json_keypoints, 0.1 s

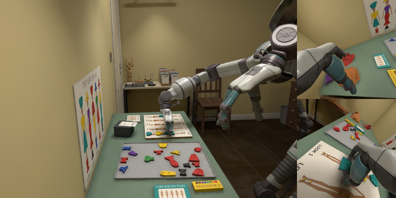R 639 -347 13, 0 3 -100, 1 100 3, 24, tips 24 28 133, 25 89 135, 9 55 79. L 498 416 402, 2 1 -100, -94 -35 -3, 119, tips 22 14 152, 30 -130 154, 6 -130 154. Base. Camera 783 1053 645, -1 -96 -26, -100 1 -2
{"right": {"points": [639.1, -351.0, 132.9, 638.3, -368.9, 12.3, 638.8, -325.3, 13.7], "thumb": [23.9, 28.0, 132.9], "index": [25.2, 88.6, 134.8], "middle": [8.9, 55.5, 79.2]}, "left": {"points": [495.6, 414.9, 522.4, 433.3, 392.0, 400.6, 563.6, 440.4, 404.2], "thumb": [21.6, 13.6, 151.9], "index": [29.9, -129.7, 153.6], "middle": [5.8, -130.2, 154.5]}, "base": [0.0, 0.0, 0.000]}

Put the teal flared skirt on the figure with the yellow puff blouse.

{"right": {"points": [638.7, -351.7, 132.2, 638.1, -362.2, 11.8, 638.4, -333.5, 12.7], "thumb": [24.5, 32.9, 131.6], "index": [25.6, 83.4, 133.4], "middle": [8.9, 55.5, 79.1]}, "left": {"points": [495.5, 414.8, 522.5, 433.3, 391.9, 400.7, 563.5, 440.2, 404.3]}, "base": [-0.1, -0.1, 0.000]}
